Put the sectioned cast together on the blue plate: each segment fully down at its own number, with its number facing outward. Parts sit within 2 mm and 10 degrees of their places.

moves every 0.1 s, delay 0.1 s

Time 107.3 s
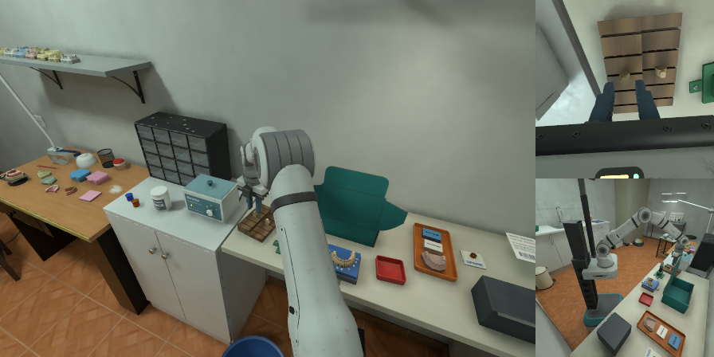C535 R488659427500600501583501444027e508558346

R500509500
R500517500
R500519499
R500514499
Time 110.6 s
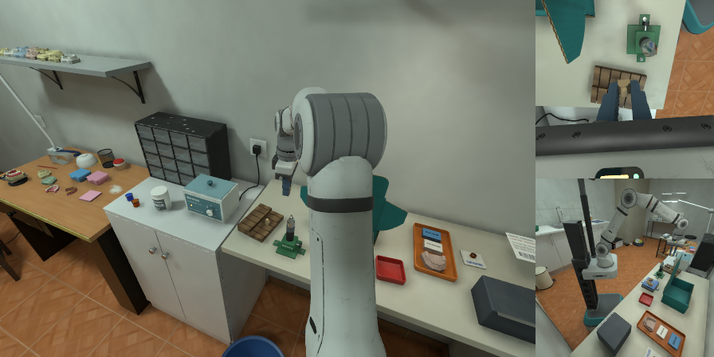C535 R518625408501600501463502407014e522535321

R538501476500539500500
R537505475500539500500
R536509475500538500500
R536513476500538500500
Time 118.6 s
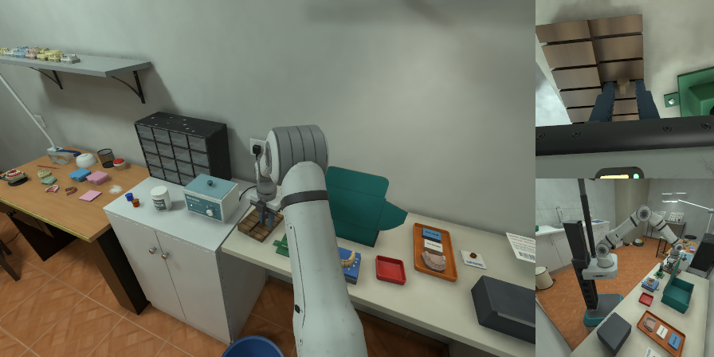C535 R500669419500600501583501444026e513555345

R500501500
hold
hold
R500499500500500500495
hold
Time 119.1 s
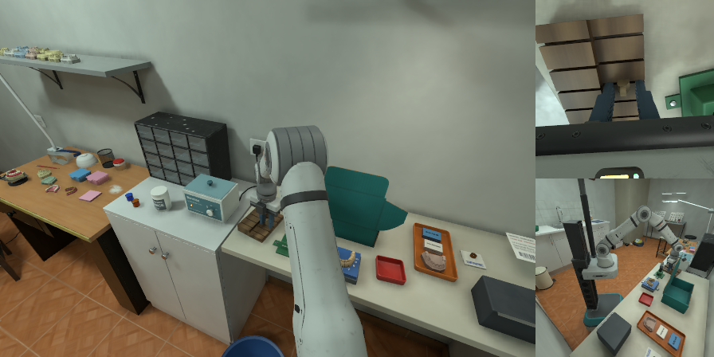C535 R500670419500600501583501444026e513556345

hold
R500500500500500500495
hold
R500500500500500500495
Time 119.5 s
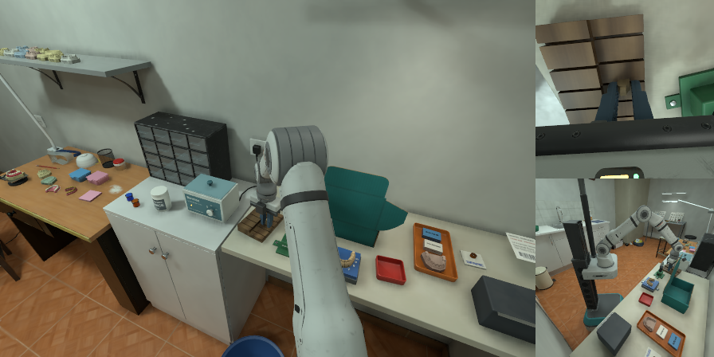C535 R500670419500600501583501444017e513556345

hold
hold
R500496500
R500489500500500500496
R500478500500500500505
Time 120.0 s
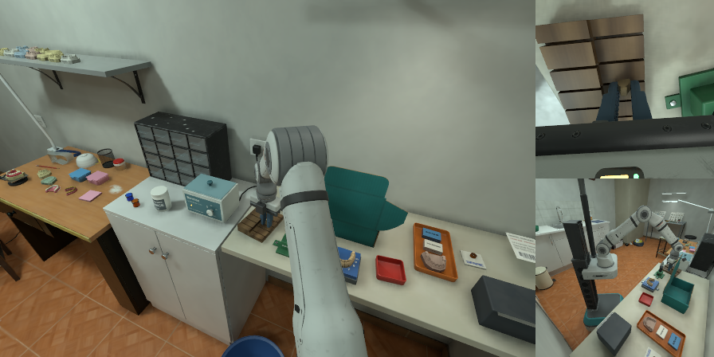C535 R500670419500600501583501444015e513556345

R500466500
R501457498500505500500
R503450495500515500500
R505452492500525500500
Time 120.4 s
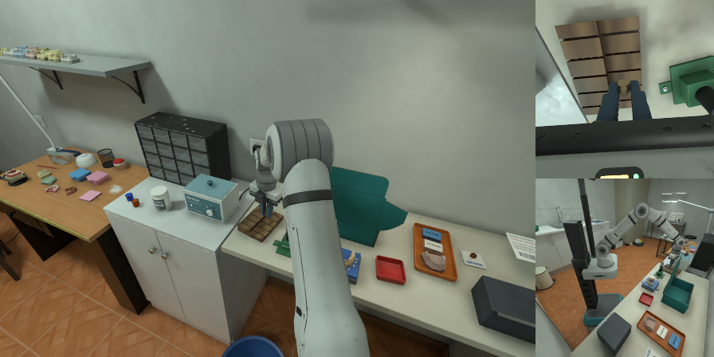C535 R500656419500600502581501441014e514550340

R508459489499532500500
R511467485499536500500
R515471482500537500500
R518474479500537500500
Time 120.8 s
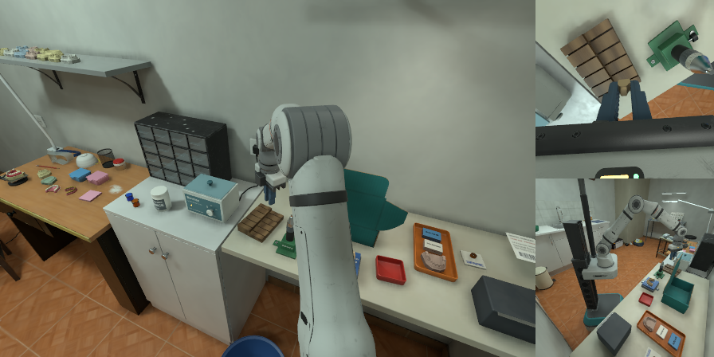C535 R503638414500600501548501412014e517541330

R521477478500537500500
R524482478499536500500
R527485477499536500500
R529489478500537499500
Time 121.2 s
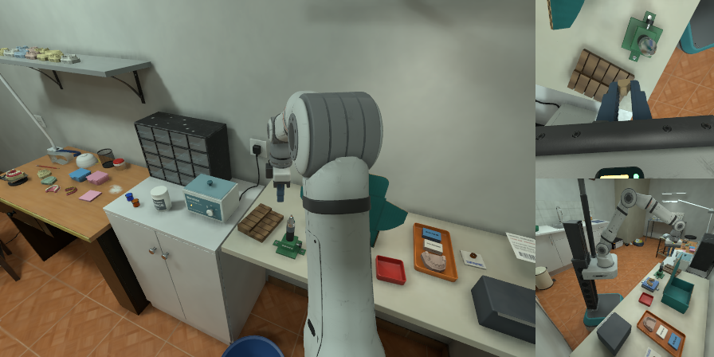C535 R512628405500600501494501400014e521534319

R531493479500537499500
R532497481499537500500
R533500482499537500500
R534504484500536500500
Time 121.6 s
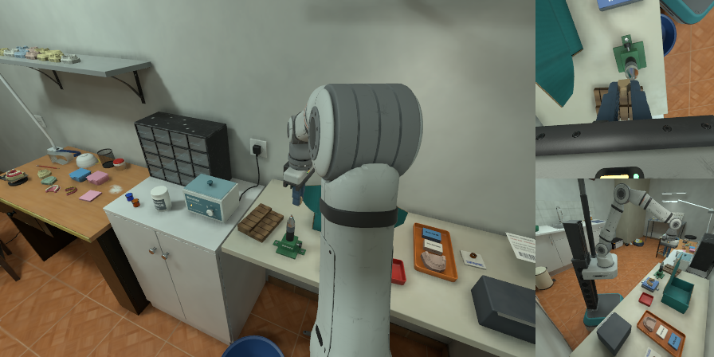C535 R525625396501600501442501418014e526530311

R534508486500536499500
R534512489500537499500
R533516491500537500500
R530520493500536500500
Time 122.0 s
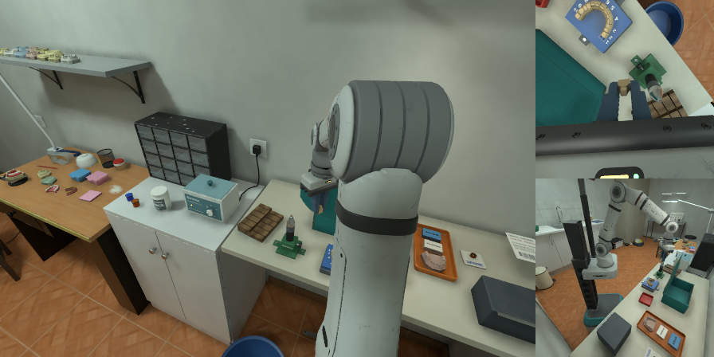C535 R540628390501600500408501461014e530529307

R527525494500536500500
R523530497500535500500
R518535499500534500500
R511538500500526499500
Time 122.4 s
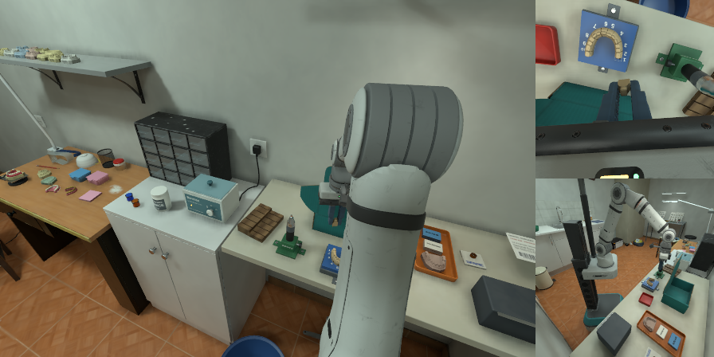C535 R552639388500600499401500514014e535531311

R505538500500513499500
R501533499500504500500
R501525500
R500515500
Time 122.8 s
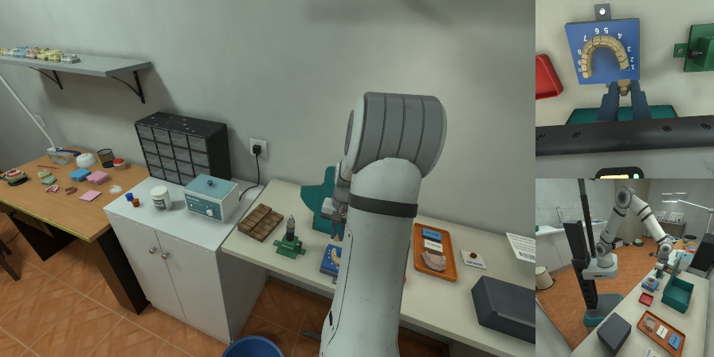C535 R555655387501600499408501538014e538535320

R500507499
R500502499
R500500500
hold
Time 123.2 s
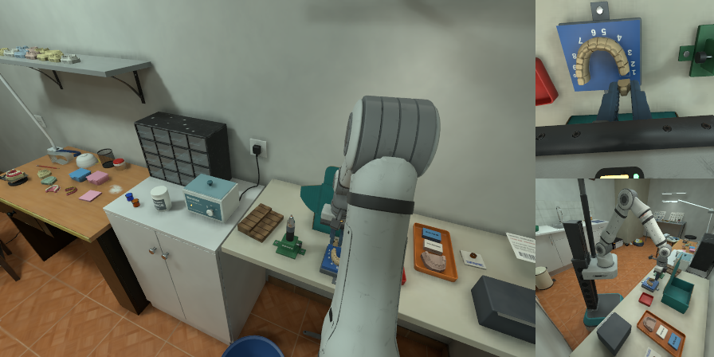C535 R555659387500600499408501538014e539537322

hold
hold
R499507499
R499513498
R499511498
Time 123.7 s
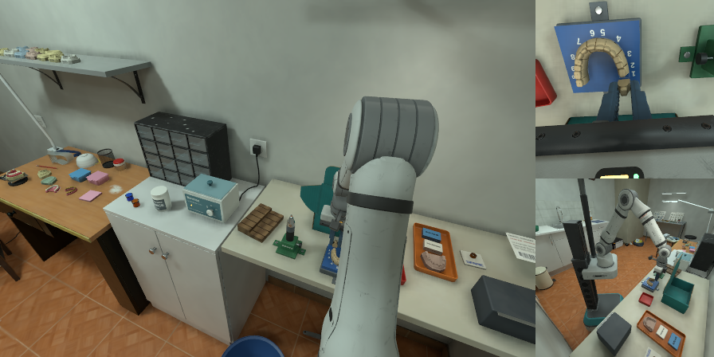C535 R555661387500600499407501538014e539537323

R500505499
R500504499
R500505499
hold
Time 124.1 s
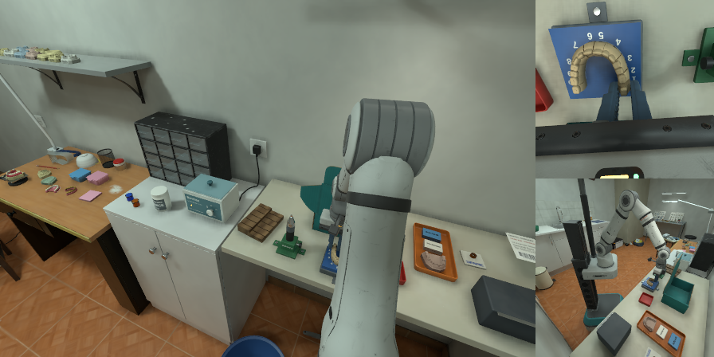C535 R555664387500600499407501538014e539538325

hold
R500500500
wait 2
R500502500
R500504500
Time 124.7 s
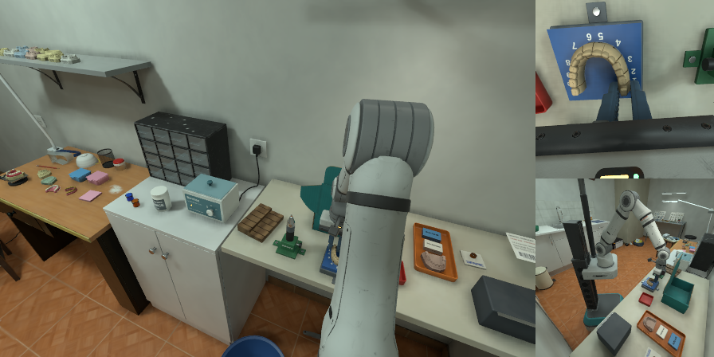C535 R555665387500600499407501538014e540539325

R500505500
R500504500
hold
hold
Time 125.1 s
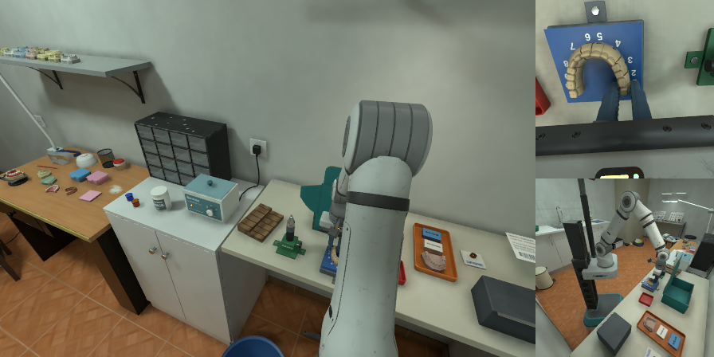C535 R555666387500600499407501538014e540539326

R500502500500500500540
R500502500500500500540
R500502500500500500540
R500501500500500500540
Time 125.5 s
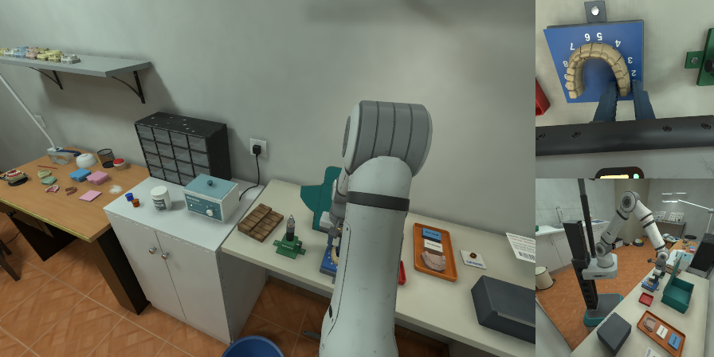C535 R555666387500600499407501538023e540540326

hold
hold
hold
hold
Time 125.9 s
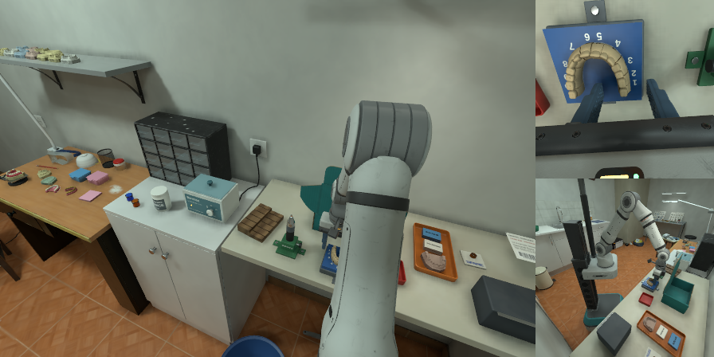C535 R555667387500600499407501538059e540540326

R501494499
R501483499
R495472497
R485467492
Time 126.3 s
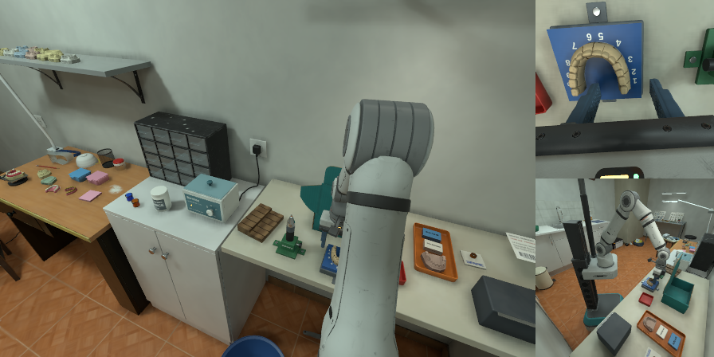C535 R555664386500600499407501538063e539538324

R470471485500502500500
R455480480501503500500
R445487480501503500500
R441491485500504501500
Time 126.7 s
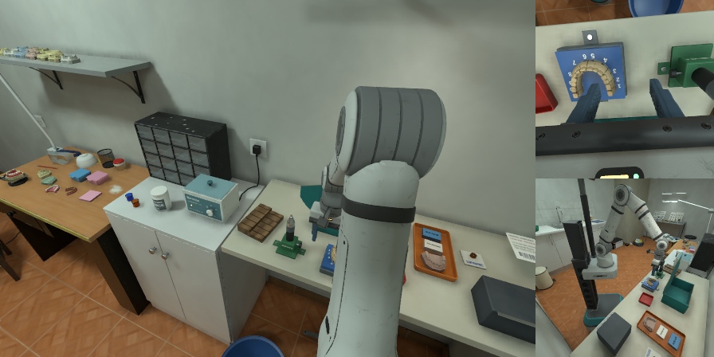C535 R542652381501600500408501540063e532531313

R440494493500504501500
R439496501500504501500
R440498512500504501500
R444500524500504501500
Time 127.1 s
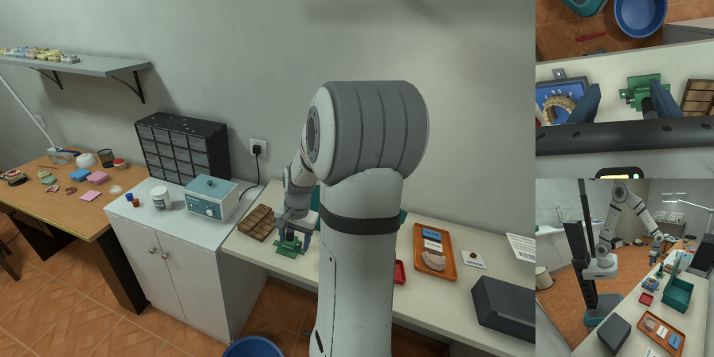C535 R517649377500600500411500545063e523529308

R451502537500504501500
R459504546500504501500
R467506553501504501500
R476508557501504501500
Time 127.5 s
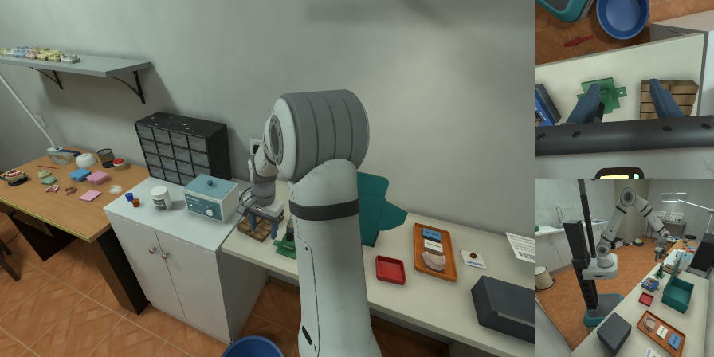C535 R496649391500600500414500550063e514535319

R484509558501503501500
R490511556501503501500
R495514548501503501500
R499518536
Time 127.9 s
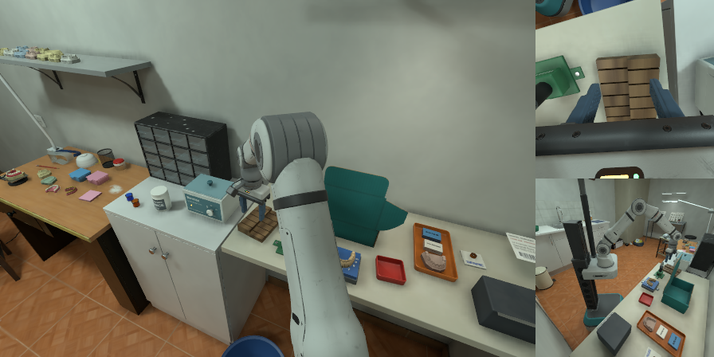C535 R488653415499600500416499555063e509548337

R501519523501501500500
R501517510
R500512502
hold
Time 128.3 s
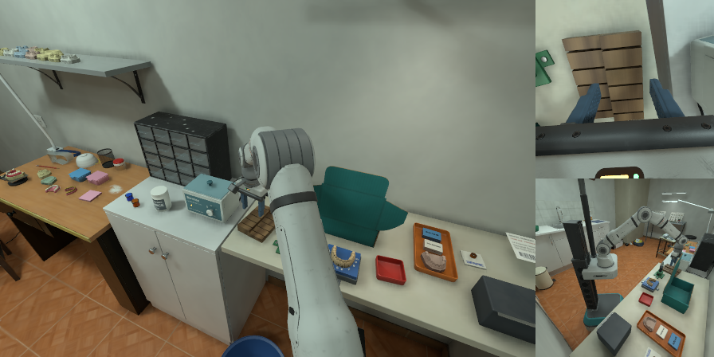C535 R487660426499600501417499556063e508558345

R500501500
hold
hold
R501508500499500499500
R500515501498500499500
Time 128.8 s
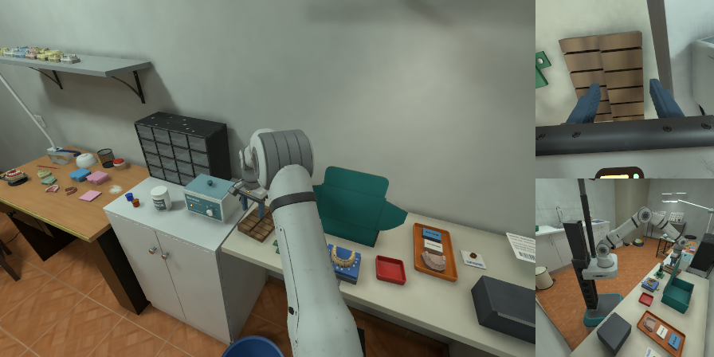C535 R487662426499600501417499556063e508558346

R500517501
R500513500499500500500
R500508499
R500504500
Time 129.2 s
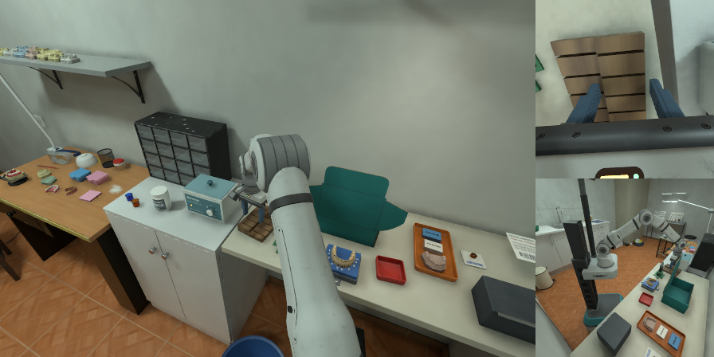C535 R487668426500600499417501556063e507562349

hold
hold
R500500500
hold
